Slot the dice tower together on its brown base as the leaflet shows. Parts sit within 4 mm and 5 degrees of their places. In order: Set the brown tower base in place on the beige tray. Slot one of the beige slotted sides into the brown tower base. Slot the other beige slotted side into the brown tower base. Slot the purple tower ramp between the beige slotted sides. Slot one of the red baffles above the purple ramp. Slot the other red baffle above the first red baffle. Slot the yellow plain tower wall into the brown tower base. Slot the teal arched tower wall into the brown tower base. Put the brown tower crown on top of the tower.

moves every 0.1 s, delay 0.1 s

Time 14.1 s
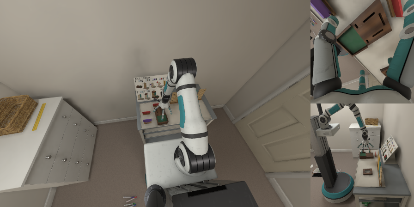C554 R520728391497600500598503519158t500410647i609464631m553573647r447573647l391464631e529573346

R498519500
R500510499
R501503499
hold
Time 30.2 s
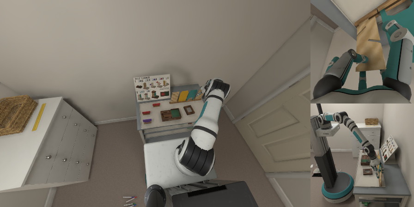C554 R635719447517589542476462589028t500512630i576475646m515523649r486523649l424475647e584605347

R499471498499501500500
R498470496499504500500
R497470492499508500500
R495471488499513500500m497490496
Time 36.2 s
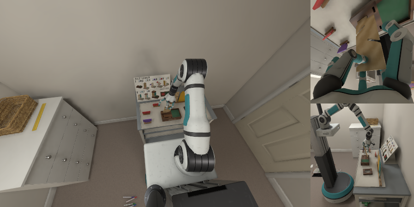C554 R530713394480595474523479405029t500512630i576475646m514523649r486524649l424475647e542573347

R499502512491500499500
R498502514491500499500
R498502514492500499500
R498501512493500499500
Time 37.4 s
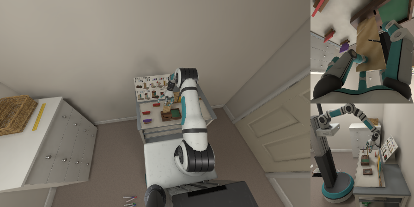C554 R529715403483589457522461411029t500512630i576475646m514523649r486523649l424475647e541590355

R501506499
R500505500
R500503500
hold
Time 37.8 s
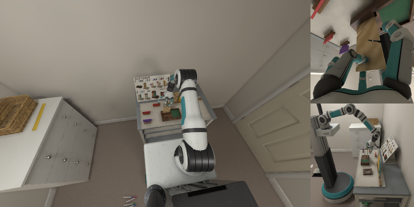C554 R529717404483589457522461411029t500512630i576475646m514523649r486523649l424475647e541592355

hold
Rt500498502m506509500r494509500
Rt500495507m506508500r494508500
Rt500494507m505507499r495507499
Rt500495506m507509500r493509500
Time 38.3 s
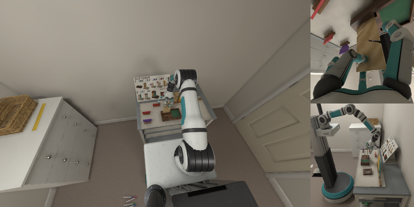C554 R529717404483589457522461411036t500510634i576475646m518529649r482529649l424475647e541592355

Rt500501498m507508499r493508499
Rt500504495m508508499r493507499
Rm507507499r493507499
Rm506506499r494506499
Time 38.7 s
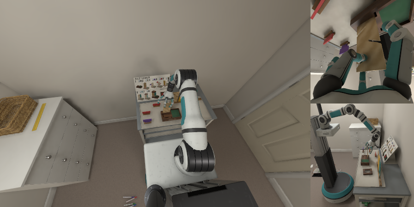C554 R529717404483589457522461411051t500510633i576475646m526537648r474537648l424475647e541592355

Rt500501499
hold
hold
R501499500
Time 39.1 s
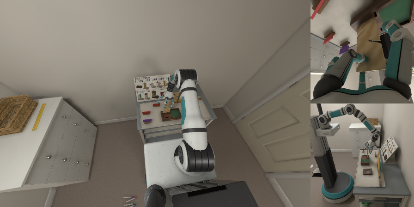C554 R529717404483589457522461411061t500511632i576475646m531542647r470542647l424475647e541592355

R501497501
R502492501
R504485502
R506479502
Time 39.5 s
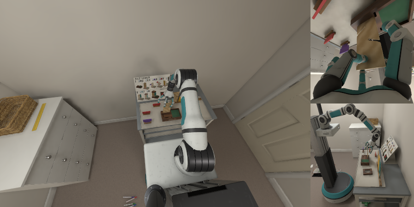C554 R529715404483589457522461411061t500511631i576475646m531542647r469543647l424475647e541592355

R507473502
R508470502500499501500
R509469502501498502500
R509471501503494505500
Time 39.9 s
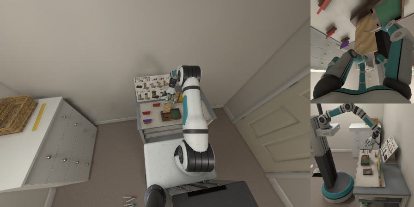C554 R532704406482589457523461411061t500511631i576475646m531542647r469543647l424475647e542585353

R510474501505489509500
R511479503508483513500
R513484505510478516500
R514487507513475518500
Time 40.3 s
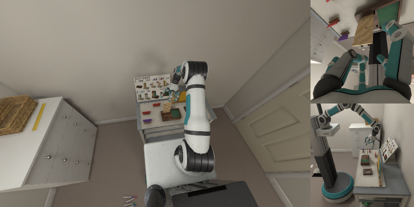C554 R536694407477589462546476415061t500511631i576475646m531542647r469543647l424475647e546577349

R515490507515474518500
R516491508516474517500
R516493508517474516500
R516494509518474515500
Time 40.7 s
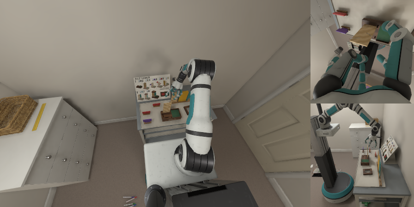C554 R542690412466590471578509438061t500511631i576475646m531542647r469543647l424475647e551574347

R516495509519474514500
R517496510521474513500
R517496510522474512500
R517496509522474510500
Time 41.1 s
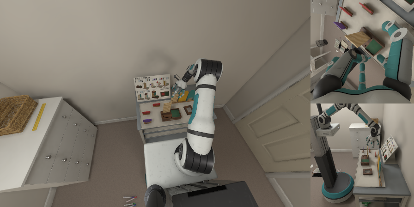C554 R549688416457589483590540480061t500511631i576475646m531542647r469543647l424475647e557574346

R517497510523474508500
R516499510524474507500
R516499510524475506500
R516500510525475504500
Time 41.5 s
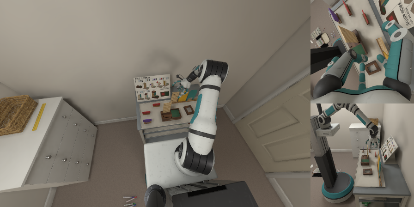C554 R556687422451587495582548531061t500511631i576475646m531542647r469543647l424475647e563574345

R516500510525475502500
R516501510525475500500
R515502510526476499500
R515503510526476498500
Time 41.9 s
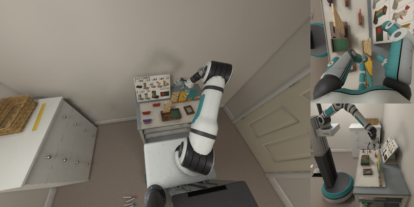C554 R563688427448585508561530574061t500511631i576475646m531542647r469543647l424475647e567575344

R514504510526476496500
R512507510526476494500
R510510509526477493500
R504514506523481493500
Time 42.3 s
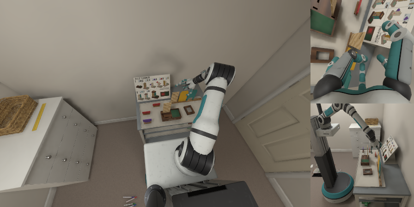C554 R569691433448582522530493595061t500511631i576475646m531542647r469543647l424475647e571577343

R499517504518484494500
R495518501513489495500
R492516499508493496500
R492512498504497498500
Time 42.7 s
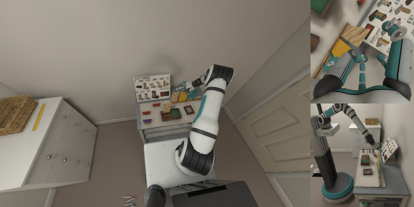C554 R568699435448580531508468595062t500511631i576475646m531542647r469543647l424475647e572580345

R495507499
R498503498
hold
hold
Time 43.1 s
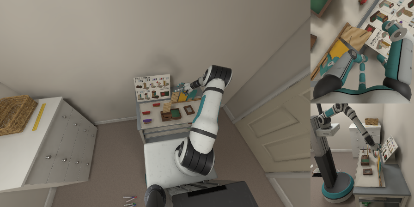C554 R566702434449580532506466594062t500511631i576475646m531542647r469543647l424475647e571581346

hold
hold
hold
R499498499
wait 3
R498502499
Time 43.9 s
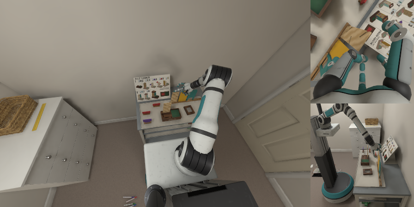C554 R566701434449580532506466594062t500511631i576475646m531542647r469543647l424475647e571581346

R495506498
R492513498
R489518497
R486522497
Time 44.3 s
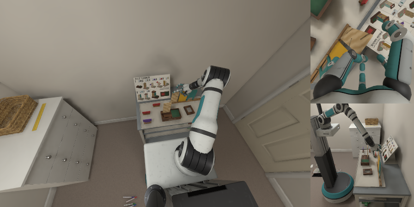C554 R564706434449580532506466594062t500511631i576475646m531542647r469543647l424475647e571582347

R485523497
R486523497
R487522497
R489518498
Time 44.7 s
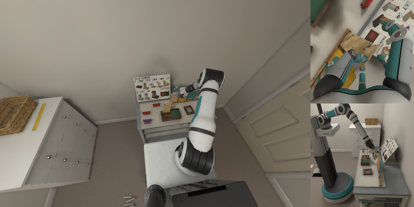C554 R558716433449580532506466594062t500511631i576475646m531542647r469543647l424475647e569588350

R491513501
R495507502
R498503501
R499500500
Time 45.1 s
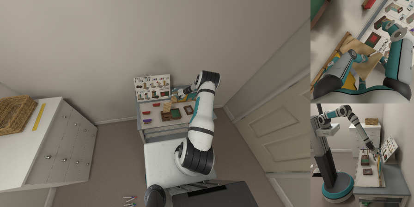C554 R555722434449580532506466594062t500511631i576475646m531542647r469543647l424475647e567593352

hold
hold
Rt500501498m493491499r507490499
Rt500501499m496494503r504494503
Rt500501499m496494503r504494503
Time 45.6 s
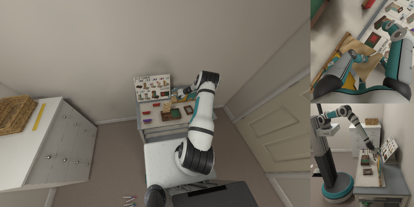C554 R554722434449580532506466594056t500512630i576475646m528539647r472539647l424475647e567593352

Rm496494502r504494502
Rm494492501r506491500
Rt500500499m493491500r507490499
Rm493490499r507490499
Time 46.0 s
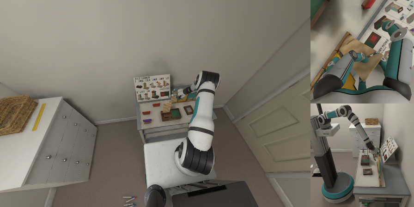C554 R554722434449580532506466594044t500513630i576475646m523532650r477531649l424475647e567593352

Rt500502496m492490498r507490498
Rt500501497m492489497r507490498
Rt500499498m492489496r508490497
Rt500499498m493489496r508489496
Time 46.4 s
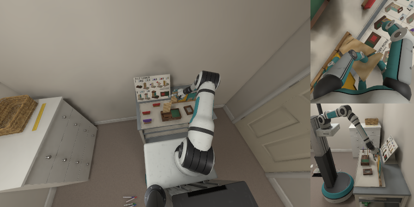C554 R554722434449580532506466594031t500511630i576475646m516524649r483524649l424475647e567593352

Rt500501496m495490497r506490497
Rt500505495m498492497r503491497
R500497499t500508497m500493498r501493498
R500494499
